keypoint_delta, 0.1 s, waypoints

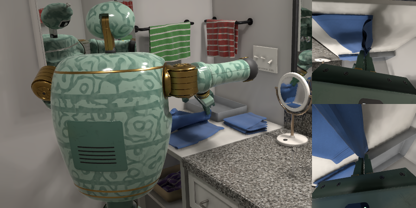R 204 574 1788, 20 85 49, -42 -38 82, 5. L 10 525 1651, 51 75 42, -37 -25 89, 4. Base. Camera 1508, -2 28 96, 100 7 0

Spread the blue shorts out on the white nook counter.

R498497507500498505504501497 L487489509501501497497499505 B500500501
